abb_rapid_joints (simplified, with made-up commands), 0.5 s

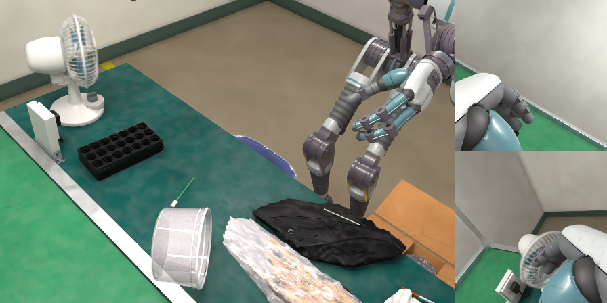R joints 21 112 16 132 -124 66 -18, 683 -406 423, 74 32 -60, 24 -95 -20, 119, tips 21 -14 152, 30 130 154, 6 130 155. L joints 66 46 -9 129 39 -81 91, 738 255 417, 54 -62 -58, -79 -60 -9, 89, tips 22 -3 153, 30 -112 155, 6 -113 154. Torso joints 399. Camera 1494 544 961, -59 -47 -66, -67 74 6
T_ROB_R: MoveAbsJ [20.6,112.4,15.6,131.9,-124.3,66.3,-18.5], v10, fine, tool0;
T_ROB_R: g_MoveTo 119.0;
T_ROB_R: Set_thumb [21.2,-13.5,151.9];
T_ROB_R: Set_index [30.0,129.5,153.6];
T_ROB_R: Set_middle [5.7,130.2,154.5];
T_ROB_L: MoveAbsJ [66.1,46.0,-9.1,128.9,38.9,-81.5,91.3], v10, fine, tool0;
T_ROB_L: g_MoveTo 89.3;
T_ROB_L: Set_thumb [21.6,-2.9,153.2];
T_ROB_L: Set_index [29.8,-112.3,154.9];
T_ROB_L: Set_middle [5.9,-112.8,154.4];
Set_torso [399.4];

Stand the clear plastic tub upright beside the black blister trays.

T_ROB_R: MoveAbsJ [20.7,112.3,15.5,131.8,-124.3,66.2,-18.6], v10, fine, tool0;
T_ROB_L: MoveAbsJ [61.9,37.4,-14.5,120.1,32.9,-73.3,93.4], v300, fine, tool0;
T_ROB_L: g_MoveTo 50.3;
T_ROB_L: Set_thumb [21.6,-23.2,153.2];
T_ROB_L: Set_index [29.7,-91.6,154.9];
T_ROB_L: Set_middle [5.9,-91.3,154.5];
